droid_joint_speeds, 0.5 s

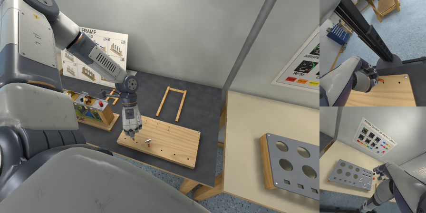R joints 117 89 -68 108 -86 102 -161, 392 -470 556, 0 0 -100, 100 0 0, 96, tips 15 -12 123, 21 106 124, 4 106 125, -13 107 122, -28 104 102. L joints -57 126 8 116 140 -47 -132, 292 317 129, 0 0 -100, 75 66 0, 0, tips 15 -40 124, 24 -54 125, 7 -54 125, -10 -42 57, -21 -41 52. Torso joints 858. Base. Camera 113 41 703, 51 34 -79, 56 -83 0

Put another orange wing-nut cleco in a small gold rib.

[-0.01, 0.00, -0.01, -0.01, 0.00, -0.01, -0.01, 0.00, 0.000, 0.000, 0.000, 0.000, 0.000, 0.000, 0.000, 0.000, 0.000, 0.000, 0.000, 0.000, 0.000, 0.000, 0.000, 1.26, -0.37, -1.09, 0.01, 0.19, -0.12, 0.27, 1.00, 0.000, 0.000, 0.000, 0.000, 0.000, 0.000, 0.000, 0.000, 0.000, -0.001, -0.002, -0.002, -0.001, -0.002, -0.002, 0.001, 0.000, 0.000, 0.000]
